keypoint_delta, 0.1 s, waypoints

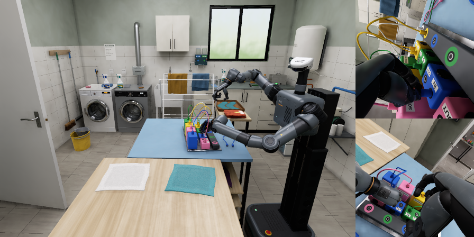R 321 404 1515, 4 99 -15, -100 3 -7, 31, tips 17 14 109, 27 79 111, 6 44 75, -13 40 66. L 196 637 1457, -61 78 17, -2 19 -98, 0, tips 14 -41 124, 24 -55 125, 6 -48 125, -13 -47 121. Base. Camera 736, 0 34 94, 100 0 0

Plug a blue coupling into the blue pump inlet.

R495502500504500502495500501t500500500i500500500m500500500r500499499 L495515499502502496502503496t503493498i500506498m500501499r500498501 B500500500
